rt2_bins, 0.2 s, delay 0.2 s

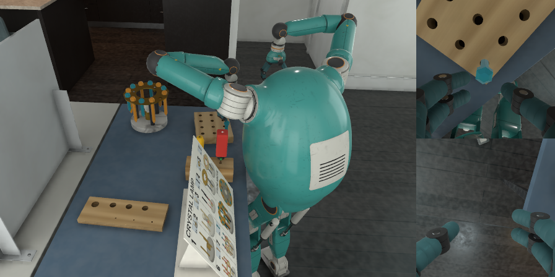R 361 -199 216, 0 0 -100, 34 94 0, 58, tips 0 -38 145, 12 37 147, -12 36 147. L 289 97 135, 0 0 -100, 21 -98 0, 33, tips 0 26 145, 12 -25 146, -12 -24 147. Base. Camera -744 786 933, 69 -40 -60, -48 -87 2

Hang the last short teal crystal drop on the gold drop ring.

0 128 128 128 128 128 128 138 128 128 128 128 128 128 128 128 128 129 128 114 128 128 128 188 128 128 128 128 128 128 128 128 128 128 128 128
